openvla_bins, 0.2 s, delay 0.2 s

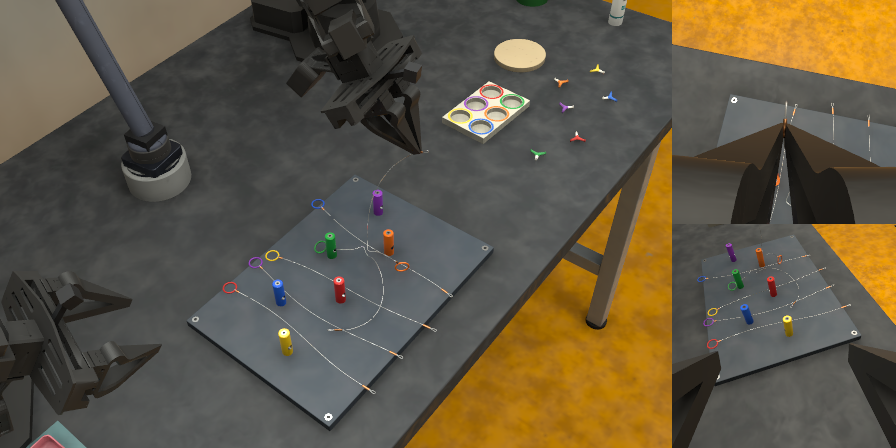R -203 105 785, 69 1 73, 57 61 -55, 66. L 88 -92 917, 48 77 41, -53 63 -56, 1. Camera 819, -7 -69 -72

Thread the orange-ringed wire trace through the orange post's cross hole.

128 128 128 128 128 128 255 130 145 141 134 122 133 0
